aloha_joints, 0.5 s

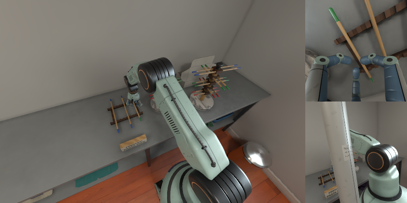R joints -9 55 75 0 46 -24, 603 99 60, 0 1 -100, 84 55 1, 23, tips 0 -20 133, 17 10 133, -17 10 132. Torso joints 319. Base. Head -22 50. Camera 40 181 766, 59 -24 -77, -38 -93 0
[-0.156, 0.967, 1.300, 0.001, 0.799, -0.428, 0.16, 0.000, -0.020, 0.133, 0.017, 0.010, 0.133, -0.017, 0.010, 0.132, 0.319, 0.000, 0.000, 0.000, -0.386, 0.878]

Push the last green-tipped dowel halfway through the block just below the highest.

[-0.154, 1.005, 1.266, -0.005, 0.791, -0.379, 0.17, 0.000, -0.020, 0.133, 0.018, 0.010, 0.133, -0.017, 0.010, 0.132, 0.319, 0.000, 0.000, 0.000, -0.385, 0.878]
